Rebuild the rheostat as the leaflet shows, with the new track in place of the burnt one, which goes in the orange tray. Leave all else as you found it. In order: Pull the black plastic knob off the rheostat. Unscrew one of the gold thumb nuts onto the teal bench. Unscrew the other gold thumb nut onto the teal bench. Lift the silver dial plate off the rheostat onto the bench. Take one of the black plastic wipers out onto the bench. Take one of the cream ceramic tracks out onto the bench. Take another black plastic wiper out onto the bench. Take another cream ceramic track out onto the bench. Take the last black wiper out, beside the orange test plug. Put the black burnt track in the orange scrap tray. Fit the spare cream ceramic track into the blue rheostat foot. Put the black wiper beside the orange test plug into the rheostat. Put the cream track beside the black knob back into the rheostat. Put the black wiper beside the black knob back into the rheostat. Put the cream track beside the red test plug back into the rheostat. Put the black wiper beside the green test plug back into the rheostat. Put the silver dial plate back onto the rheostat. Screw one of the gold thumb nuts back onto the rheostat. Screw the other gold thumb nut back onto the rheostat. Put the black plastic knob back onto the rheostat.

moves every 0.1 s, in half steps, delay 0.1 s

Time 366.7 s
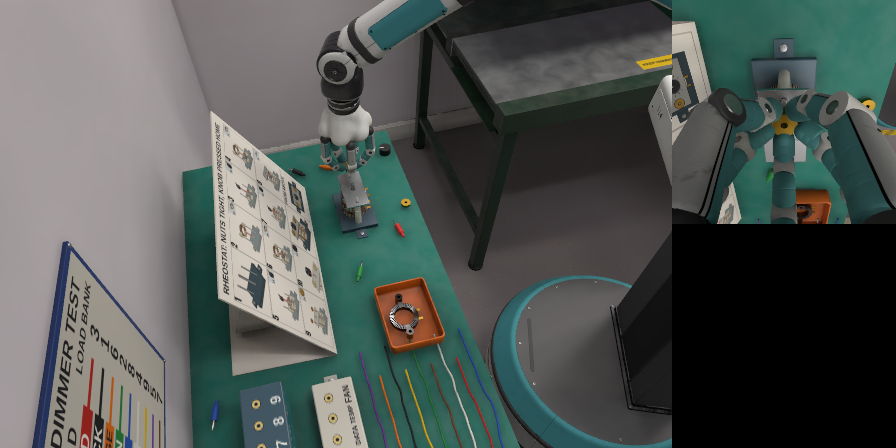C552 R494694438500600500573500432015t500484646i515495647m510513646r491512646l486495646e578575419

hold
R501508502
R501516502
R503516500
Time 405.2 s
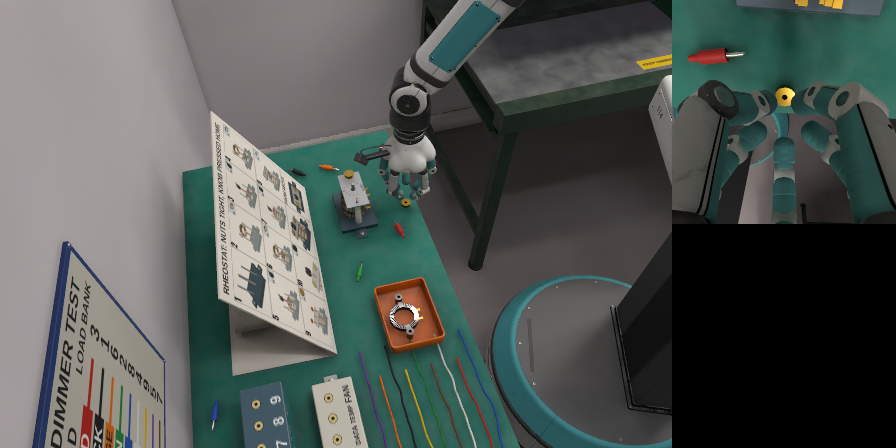C552 R524708431500600500562500579029t500478647i521493646m513518646r487518646l479493647e585564417

R501498502500500500500
hold
R501506502
R501522502
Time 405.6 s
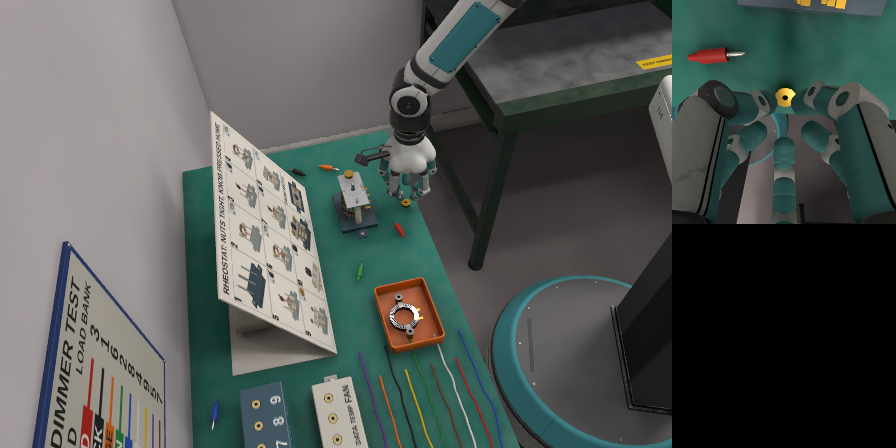C552 R524709431500600500561500579029t500478647i521493646m513518646r487518646l479493647e585565417

R503536503
R503538503
R501534502
R503526500
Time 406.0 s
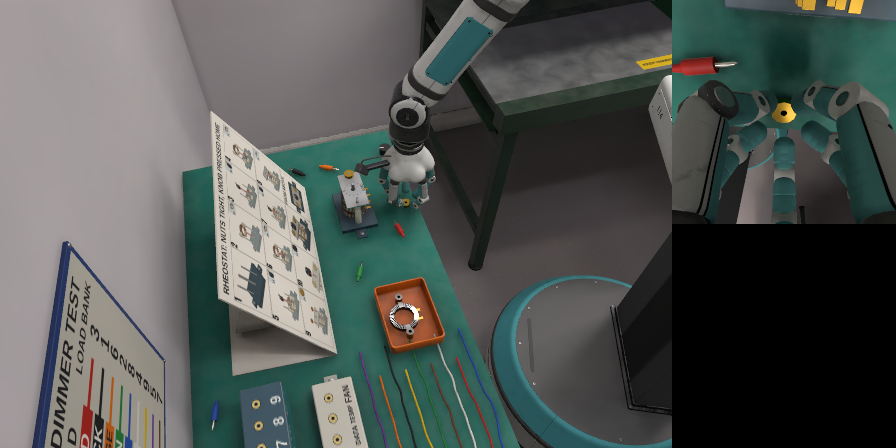C552 R524716432500600500562500579029t500478647i521493646m513518646r487518646l479493647e582569418

R503516500
R503506500
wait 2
Rt500504500i497501500m499498500r501498500l503501500
R501498502500502500500t500506500i496501500m498496500r502496500l505501500
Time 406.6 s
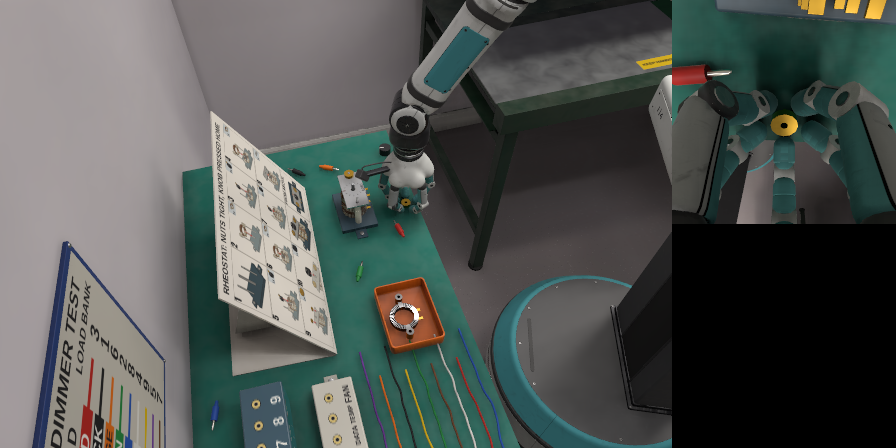C552 R524719432500600500562500579028t500478647i521494646m513518646r487518646l479494647e580572419

Ri495501500m497496500l505501500
Rt500506500i495501500m497496500r503496500l506501500
Rt500506500i495501500m497496500r503496500l505502500
Rt500506499i495502500m497496500r503496500
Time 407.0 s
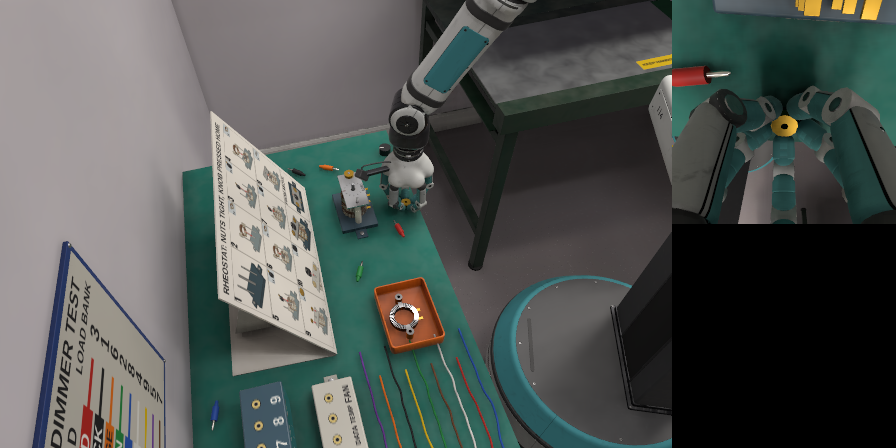C552 R524719432500600500562500578018t500484647i516495647m510514647r489514647l484495647e580572419

Rt500504498i496501498m498497498r502497498l505502497
Rt500507495i491503494m494492494r506492494l511503493
Rt500511493i486505490m491487490r509488490l516504490
R503496500t500511493i485505491m490487491r510487491
